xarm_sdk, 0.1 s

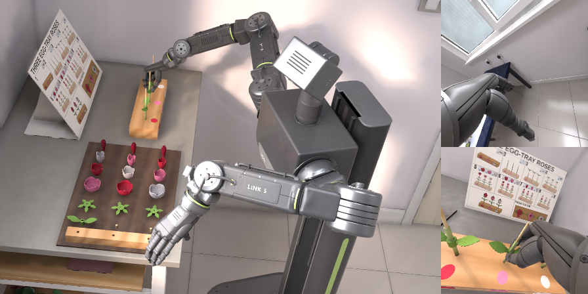R 325 -654 105, 21 27 -94, 79 -62 0, 4, tips 12 28 104, 13 51 106, 6 37 53, -9 36 47, -18 35 42. L 484 272 353, 0 0 -100, -94 -34 0, 81, tips 13 10 103, 18 -89 104, 3 -90 105, -11 -90 102, -24 -88 86. Base. Camera 726 1116 1402, -28 -71 -65, -95 29 10
right.set_servo_cartesian([325.0, -654.4, 104.8, 180.0, -20.1, 51.9])
right.set_gripper_position(37)
right.move_thumb(12.3, 28.1, 104.5)
right.move_index(13.3, 51.0, 105.6)
right.move_middle(5.9, 37.4, 52.7)
right.move_ring(-8.8, 36.0, 46.7)
right.move_little(-18.4, 35.3, 42.4)
left.set_servo_cartesian([483.5, 271.7, 352.9, 179.9, 0.1, -70.3])
left.set_gripper_position(850)
left.move_thumb(12.7, 10.4, 103.3)
left.move_index(17.7, -89.0, 104.2)
left.move_middle(3.3, -89.5, 105.2)
left.move_ring(-10.5, -90.1, 102.1)
left.move_little(-23.7, -87.9, 85.7)
base.move(0.0, 0.0, 0.0)

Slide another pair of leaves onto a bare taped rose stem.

right.set_servo_cartesian([324.9, -654.5, 104.9, 180.0, -20.1, 51.9])
right.set_gripper_position(61)
right.move_thumb(12.5, 27.0, 104.3)
right.move_index(13.4, 52.5, 105.6)
right.move_ring(-9.0, 36.2, 46.6)
right.move_little(-18.0, 35.3, 42.3)
left.set_servo_cartesian([483.6, 271.7, 352.9, 179.9, 0.0, -70.3])
base.move(0.0, -0.1, 0.0)
